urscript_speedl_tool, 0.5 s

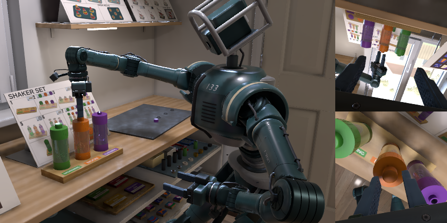R -316 354 1186, 0 100 0, -25 0 97, 35. L 28 506 953, -86 -1 51, -51 1 -86, 78. Base. Camera 558, 0 28 96, 100 -1 0

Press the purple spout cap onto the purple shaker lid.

speedl(in_tool([-0.152, 0.167, -0.019, 0.00, 0.00, 0.01]), a=5) # right
rq_move(174) # right
speedl(in_tool([0.000, 0.000, 0.000, 0.00, 0.00, 0.00]), a=5) # left
rq_move(73) # left
set_base([0.000, 0.000, 0.000])
